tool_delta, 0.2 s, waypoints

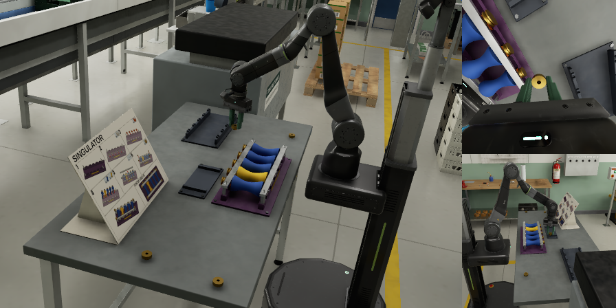R 90 773 1838, 0 100 0, -80 0 60, 29. Base. Camera 916, 4 44 90, 100 -9 0

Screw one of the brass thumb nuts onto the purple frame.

R471471500500500484471 B500500500
